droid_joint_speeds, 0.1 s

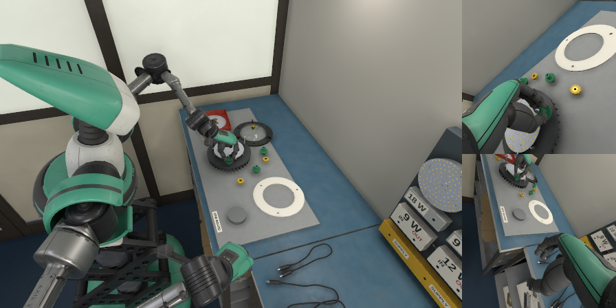R joints 101 116 -75 126 120 -68 -36, 360 -380 956, 1 0 -100, 72 70 1, 47, tips 15 16 125, 24 77 125, 6 78 125, -10 40 66, -21 39 59. L joints 123 48 -111 128 59 -72 86, 489 102 879, 0 1 -100, -100 1 0, 6, tips 16 -36 124, 24 -57 126, 6 -57 125, -10 -43 56, -22 -42 51. Torso joints 167. Base. Camera 296 -664 1605, 19 72 -67, 96 -27 -1

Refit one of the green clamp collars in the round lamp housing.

[0.00, 0.00, 0.00, 0.00, 0.00, 0.00, 0.00, 0.51, 0.000, 0.000, 0.000, 0.000, 0.000, 0.000, 0.000, 0.000, 0.000, 0.000, 0.000, 0.000, 0.000, 0.000, 0.000, -0.05, -0.01, -0.02, -0.03, -0.07, 0.03, 0.01, 1.00, 0.000, 0.000, 0.000, 0.000, 0.000, 0.000, 0.000, 0.000, 0.000, 0.000, 0.000, 0.000, 0.000, 0.000, 0.000, 0.000, 0.000, 0.000, 0.00]
